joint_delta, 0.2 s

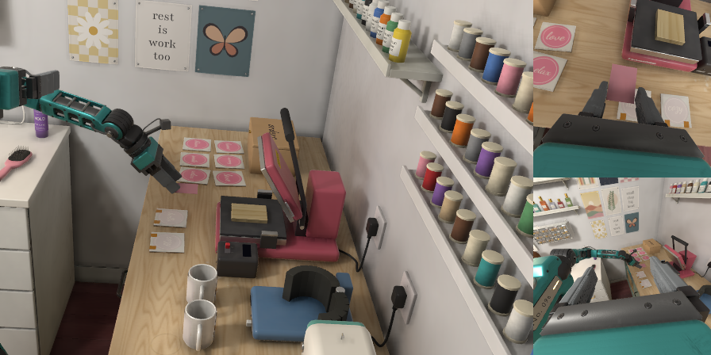R joints 60 28 -9 124 -74 79 -4, 335 -58 530, 5 98 -20, 100 -4 6, 94. L joints -9 64 -3 102 -138 43 29, 480 472 87, 69 9 -72, 13 -99 0, 50. Torso joints 161. Camera 727 -907 869, -1 88 -47, 99 7 11

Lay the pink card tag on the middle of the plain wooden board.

R500500500500500500499500 L659440410460473569481498
